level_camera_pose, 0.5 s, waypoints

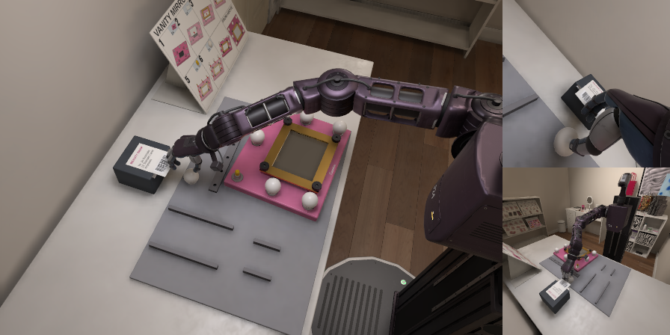R -140 870 607, -11 99 3, -98 -11 15, 39, tips 13 10 104, 20 65 105, 5 58 103, -8 33 55, -18 33 50. Base. Camera 943, 3 82 57, 100 -4 0
R465717402489599503402489515039t500500500i500500500m500500500r500500500l500500500 B500500500

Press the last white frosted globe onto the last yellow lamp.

R466719402493600502401493515053t500499500i500503500m501521504r500500499
